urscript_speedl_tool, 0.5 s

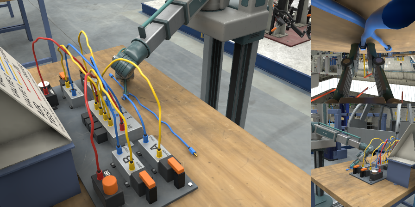R -145 613 1120, -10 64 76, -99 0 -13, 13. Camera 633, -2 55 83, 100 3 0

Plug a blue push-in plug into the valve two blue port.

speedl(in_tool([-0.050, 0.005, -0.134, 0.04, 0.46, 0.03]), a=5)
rq_move(255)
